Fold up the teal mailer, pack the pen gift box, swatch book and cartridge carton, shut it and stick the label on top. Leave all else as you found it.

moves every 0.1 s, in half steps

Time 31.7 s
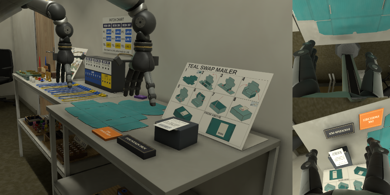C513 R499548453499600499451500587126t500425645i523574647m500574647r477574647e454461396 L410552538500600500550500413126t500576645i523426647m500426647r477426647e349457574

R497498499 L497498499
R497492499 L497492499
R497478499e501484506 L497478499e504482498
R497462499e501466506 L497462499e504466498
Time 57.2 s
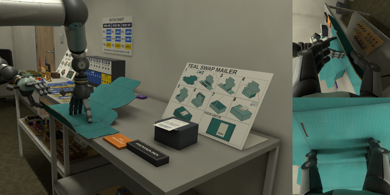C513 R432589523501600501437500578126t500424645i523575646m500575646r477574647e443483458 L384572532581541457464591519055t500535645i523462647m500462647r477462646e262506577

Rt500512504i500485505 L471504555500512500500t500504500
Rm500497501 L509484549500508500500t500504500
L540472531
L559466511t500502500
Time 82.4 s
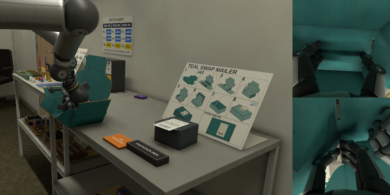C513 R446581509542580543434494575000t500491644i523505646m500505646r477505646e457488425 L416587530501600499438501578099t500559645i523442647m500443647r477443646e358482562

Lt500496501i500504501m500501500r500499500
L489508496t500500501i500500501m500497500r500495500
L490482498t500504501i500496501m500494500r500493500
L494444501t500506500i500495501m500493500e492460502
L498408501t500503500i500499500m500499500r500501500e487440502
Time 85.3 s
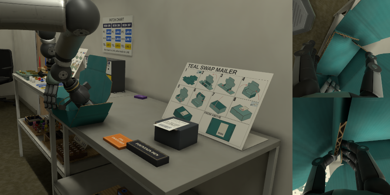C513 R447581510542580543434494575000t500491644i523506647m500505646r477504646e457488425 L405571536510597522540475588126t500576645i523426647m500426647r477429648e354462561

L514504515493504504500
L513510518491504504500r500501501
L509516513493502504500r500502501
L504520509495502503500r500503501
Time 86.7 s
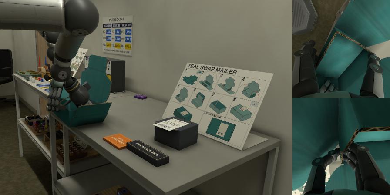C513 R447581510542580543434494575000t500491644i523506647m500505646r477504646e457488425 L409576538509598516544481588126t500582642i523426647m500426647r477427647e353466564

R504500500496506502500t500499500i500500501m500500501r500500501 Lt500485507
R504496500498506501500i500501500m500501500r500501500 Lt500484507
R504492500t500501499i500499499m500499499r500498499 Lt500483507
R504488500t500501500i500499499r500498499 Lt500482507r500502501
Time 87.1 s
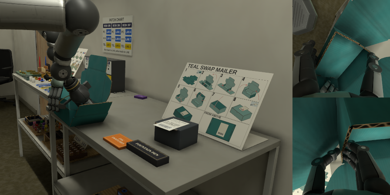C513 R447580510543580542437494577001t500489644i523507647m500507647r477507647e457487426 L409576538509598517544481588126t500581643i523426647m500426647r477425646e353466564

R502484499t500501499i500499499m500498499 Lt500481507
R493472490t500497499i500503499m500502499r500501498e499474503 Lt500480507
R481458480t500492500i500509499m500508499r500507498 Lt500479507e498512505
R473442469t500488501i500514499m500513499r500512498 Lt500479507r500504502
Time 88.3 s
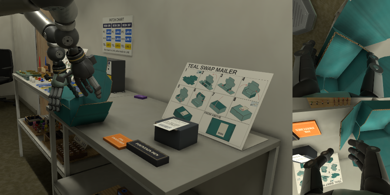C513 R455552479527586544433483573042t500469645i523528646m500528646r477528646e453477377 L409576539510598518543480588126t500579643i523426647m500426647r477425646e353465563

R553532427513494500500i500510500m500510500r500510500
R539562440517490498500t500494500 Lt500473508
R516588461521488498500t500498500 Lr500505502
R501602479525488496500 Lt500472508
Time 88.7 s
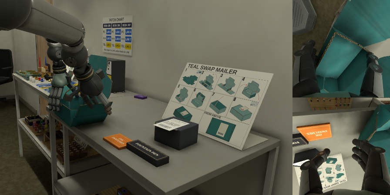C513 R463564466522579556429474565059t500460645i523537646m500537646r477537646e440488354 L409576539510598518543480588126t500578644i523426647m500426647r477426647e353465563

R496598491527486496500
R491570509525486496500
R485536528523486497500 Lt500471509
R486514530517490498500
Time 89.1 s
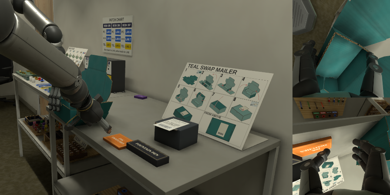C513 R462579468518567572422464552060t500460645i523537646m500538646r477538646e437494350 L409576539510598518543480588126t500578644i523426647m500426647r477426647e353465563

Lt500470508
hold
hold
Lt500470508
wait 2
R500498504
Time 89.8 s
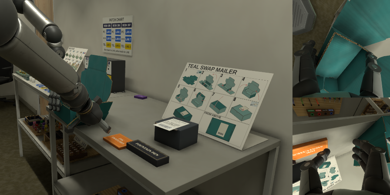C513 R461580469517564575422463550060t500460645i523538646m500538646r477538646e438494351 L409576539510598518543479588126t500577645i523426647m500426647r477426647e353465563

Lt500469508
Lt500469507
hold
hold
R489486519500498500500 Lt500469507r500506502
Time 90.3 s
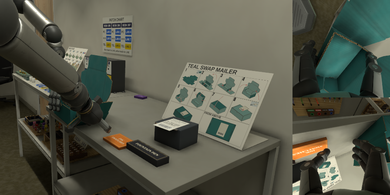C513 R461580470517564575421463550060t500460645i523538646m500538646r477538646e438494351 L409576539510598518543479588126t500576645i523426647m500426647r477425646e353465563

R482472536503498501500
R478464545
R476464546501500502500e521490523
R477464547501498502500e522488527
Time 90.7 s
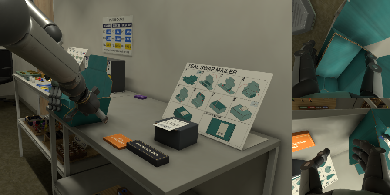C513 R456572479515563576421461548060t500460645i523538646m500538646r477538646e441493355 L409575539510598518543479588126t500574645i523426647m500426647r477427647e353465563

R478462549503498501500e521492530
R478464549e522492531 L490526498
R479464548501500502500 Lt500472506r500504501
R482468554
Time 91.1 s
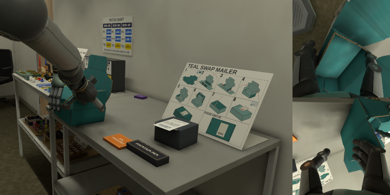C513 R452564489514563577422460547060t500460645i523538646m500538646r477538646e446491362 L409575539510598518543479588126t500574645i523426647m500426647r477427647e353465563

R486474556r500500501
R489476559 Lt500473507
R488480560 Lr500503502
R482492558i500500501 Lt500474507
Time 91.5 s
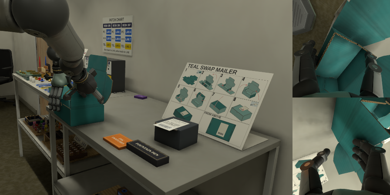C513 R449560501514563577421460547060t500460645i523537646m500538646r477538647e452489374 L409575539510598518543479588126t500574645i523426647m500426647r477426647e353465563

R475506557
R475522553499502498500i500502501e521506568
R477534547496504497500t500502500i500501501m500498501r500498500 Lt500474507
R482546540496506496500i500500501m500499501r500499500 Lt500475507r500503501
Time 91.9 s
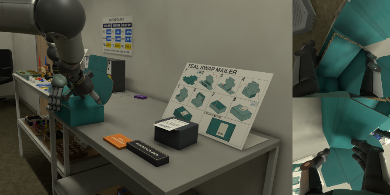C513 R445565511516564575422462549059t500461645i523534646m500537647r477537647e457490388 L409575539510598518543479588126t500575645i523426647m500426647r477427647e353465563

R489556532494508496500t500508499i500496500m500496500r500495499
R500558522493510495500t500518496i500490498m500491498r500490498
R505556515489512492500t500522495i500488498m500488498r500488498
R490546498484520486500t500516497i500491499m500493499r500494499 Lt500475506r500501500
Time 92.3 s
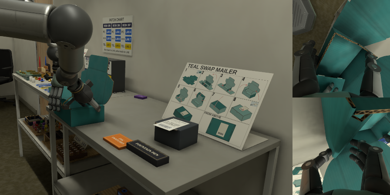C513 R446576514526567569425469558041t500470643i523529646m500528645r477528645e458496399 L409575539510598518543479588126t500576645i523426647m500426647r477428647e353465563

R468532485479528477500t500511499i500492499r500497500e504510592 Lt500475507
R464520482478526478500t500511498i500490499m500496500r500496500e498500613
R479508488478522487500t500511498i500490499m500495500r500495500e490492619 Lt500475507r500501500
R491504491476520496500t500513497m500494499r500494499e485494608 Lt500476507
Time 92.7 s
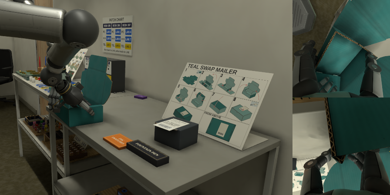C513 R441580511546572552434489574032t500474643i523523646m500524645r477524645e458496420 L409576539510598518543479588126t500576645i523426647m500426647r477425646e353465563

R495506489473516504500t500514496i500491498m500494499r500494499
R496512488472512512500t500514496i500490498m500494499r500494499e488482560
R497514490473508518500t500513496i500489497m500495499r500494499e493468539 Lr500503502
R497514495473506522500t500508499i500492499m500497500r500496500e493474526
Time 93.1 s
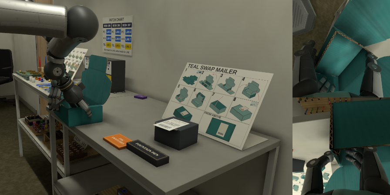C513 R441582508542584534440498580017t500483641i523517645m500518644r477517644e455492433 L409576539510598518543479588126t500577645i523426647m500426647r477425646e353465563

R496518497471504528500t500503501i500495500m500499501r500499501e496484518 Lt500476507
R498520501474502529500t500500501i500498500m500501501r500501501 Lr500504502
R499520503479500529500t500499501i500498500m500501501r500502501
R496516506484500521500t500508497i500493498m500497499r500497499 Lr500505502
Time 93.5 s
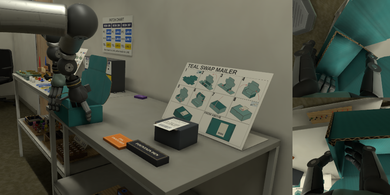C513 R440586508525595518442500581018t500482643i523516645m500518645r477517645e454491435 L409576539510598518543480588126t500577645i523426647m500426647r477424646e353465563

R493510513490500512500t500515494i500489497m500493498r500493498
R496504509499498507500t500514495i500491497m500494498r500494498
R501504502508496507500t500517494i500492498m500494499r500495499 Lr500505502
R504504496511496508500t500520492i500492497m500495499r500496499 Lt500475507r500505502
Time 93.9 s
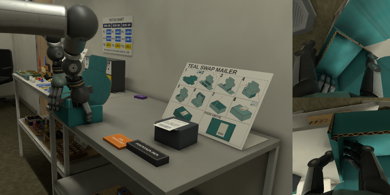C513 R441587507519596518441496581010t500485642i523513645m500512644r477512644e455492434 L409576539510598518543480588126t500577645i523426647m500426647r477425646e353465563

R507504492511496508500t500518492i500491497r500496499
R507504492513496509500t500519491i500486495m500491497r500491497 Lr500506502
R509502491513496507500t500517492i500485494m500489496r500490496
R509502491511496508500i500484494m500488496r500488496
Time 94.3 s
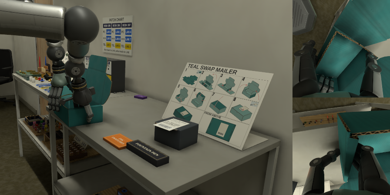C513 R442587506512595527439486578004t500490641i523513646m500513644r477512644e457494423 L409576539510598518543480588126t500577645i523426647m500426647r477426646e353465563

R509502491511496508500t500516493i500483494m500487495r500487495
R506502490507498505500i500483493m500486494r500486494
R505502488t500516493m500485494r500485494
R506502490500500500500
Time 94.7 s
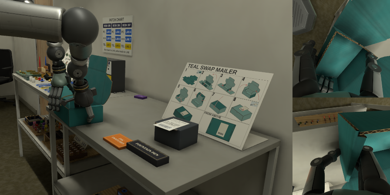C513 R442587506508594532439480576003t500492641i523512646m500513645r477512645e458495417 L409576539510598518543480588126t500577645i523426647m500426647r477426647e353465563

Lt500475506
hold
hold
Rt500514493i500482492m500484493r500484493
Lt500474507
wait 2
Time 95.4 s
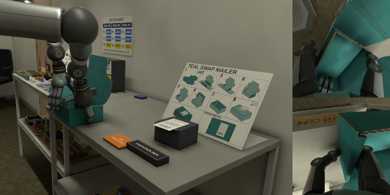C513 R442587506508594532439479576003t500492641i523512646m500513645r477512645e458495416 L409576539510598518543480588126t500577644i523426647m500426647r477426646e353465563

R504502491494502496500t500510496i500487495m500488495r500488495
R504500494489504492500t500503499i500496499m500497499r500496499
R502500495486506489500t500499500i500501500m500501500r500501500
R504502494484506490500t500500499i500499500m500499500r500499500 Lt500473508
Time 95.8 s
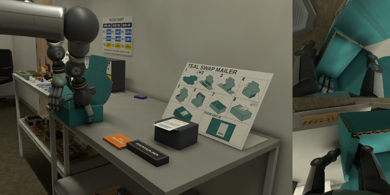C513 R442587506514596525440488579007t500490642i523515647m500515646r477515646e458494422 L409576539510598518543480588126t500577644i523426647m500426647r477426646e353465563

R504500494487504491500t500500499i500499499m500499499r500499499
R504496494487504491500i500498499m500499499r500499499
R502476495486504498500t500497500i500500499m500501499r500501499e493466535
R499452494487502504500t500491501i500505498m500504499r500505499e492434529
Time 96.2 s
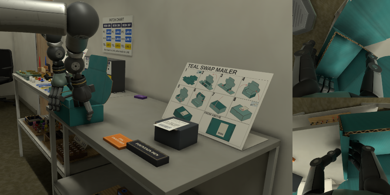C513 R442583505516597516441497581010t500490641i523517647m500518646r477517646e456490430 L409575539510598518543480588126t500576645i523426647m500426647r477427647e353465563

R500434496486502507500t500486503i500510498m500510500r500510500e492416520
R502428495485502510500t500484503i500513498m500514500r500514500e488424517
R506432495488500513500t500487503i500511499m500513500e489434505 Lr500503502
R510448488490500512500i500507499m500505500r500504500e491442496
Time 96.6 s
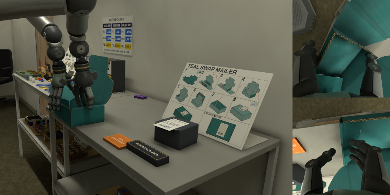C513 R443569503509599507442500581039t500475644i523530645m500531646r477530646e454474433 L409575539510598518543479588126t500576645i523426647m500426647r477427647e353465563

R514472484495500507500t500495501i500500501m500499501r500499501e495458489 Lr500502501
R515500481i500497501e498474487
R511514486t500498500i500496501m500497500e499490494
R504520496m500498500e501506502
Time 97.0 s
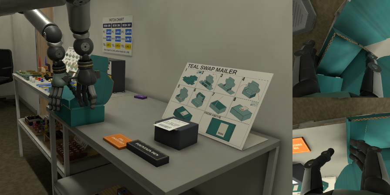C513 R445569500507600505442500581040t500471645i523529646m500529647r477528647e453467431 L409575539510598518543479588126t500576645i523426647m500426647r477427647e353465563

R501520502r500499500
R500522500 Lr500501500
R501520497i500497501
hold
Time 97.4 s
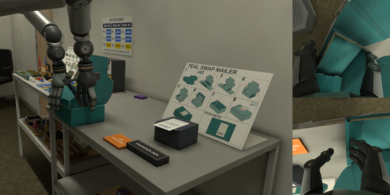C513 R445571501506600506442498581041t500471645i523531647m500529647r477528647e454469431 L409575539510598518543479588126t500576645i523426647m500426647r477427647e353465563

Ri500495501m500498500
Ri500494500
R503514496 Lt500474507
R503516496i500493499m500497500 Lr500501500
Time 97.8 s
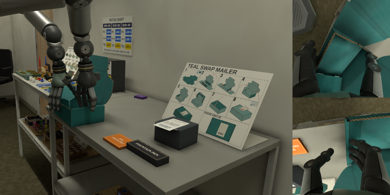C513 R445571501506600507442498581041t500471645i523531647m500529646r477528647e454469431 L409575539510598518543479588126t500576645i523426647m500426647r477427647e353465563

R502520495 Lr500499500
R502524495i500492499 Lt500475507
R504526494i500492500m500497500
hold
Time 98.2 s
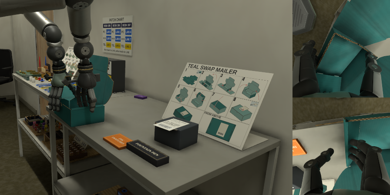C513 R444572502505600507442497581041t500471645i523530646m500529646r477529647e454470431 L409575539510598518543479588126t500576645i523426647m500426647r477426647e353465563

R506520490i500492500m500496500
Ri500491500r500499499
hold
Ri500490500r500498499
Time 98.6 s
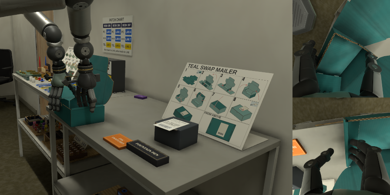C513 R444573502505600507442497581041t500471645i523530647m500529646r477529646e454470431 L409575539510598518543479588126t500576645i523426647m500426647r477426647e353465563

R506522490r500498500
R505526488m500495500
R507530487i500489499
R507532487 Lt500476507
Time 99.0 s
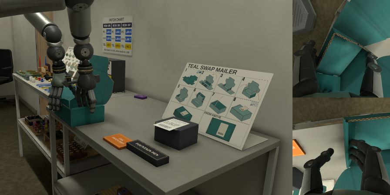C513 R444574502505600508442497581041t500471645i523530647m500530647r477529646e454471431 L409575539510598518543480588126t500576645i523426647m500426647r477426647e353465563

Rr500497500
Ri500488499m500493500r500496500
Ri500487498r500495500
Rm500492499r500494500
R509512487m500491499
